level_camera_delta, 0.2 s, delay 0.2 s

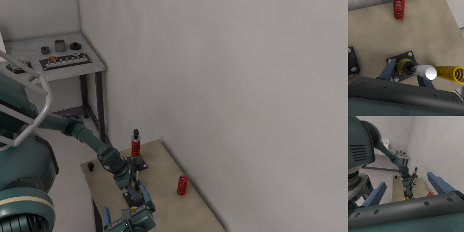R -67 747 533, -30 19 93, 83 -43 36, 110. L -53 1069 823, 51 86 -2, -4 0 -100, 53. Base. Camera 1143, 6 63 78, 100 -10 0

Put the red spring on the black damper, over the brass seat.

L483464500500500500507 B500500500
